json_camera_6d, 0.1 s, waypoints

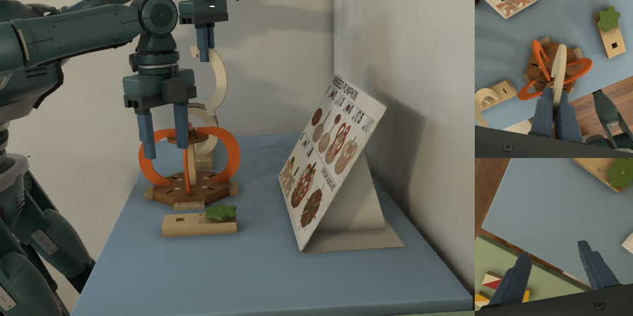R -116 -19 863, 6 95 29, 69 -25 68, 58. L -69 -228 1175, 5 95 30, -62 26 -74, 5. Base. Camera 455, -6 -95 -29
{"right": {"position": [-0.116, -0.019, 0.863], "rotation": [-0.721, -0.164, 0.674, 0.691, -0.252, 0.678], "gripper": 0.058}, "left": {"position": [-0.069, -0.228, 1.175], "rotation": [0.785, 0.147, -0.602, -0.618, 0.260, -0.742], "gripper": 0.005}, "base": [0.000, 0.000, 0.000]}

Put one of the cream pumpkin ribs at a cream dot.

{"right": {"position": [-0.117, -0.019, 0.863], "rotation": [-0.722, -0.149, 0.675, 0.688, -0.253, 0.680], "gripper": 0.058}, "left": {"position": [-0.062, -0.190, 1.157], "rotation": [0.775, 0.146, -0.615, -0.630, 0.260, -0.732], "gripper": 0.000}, "base": [0.000, -0.001, 0.000]}
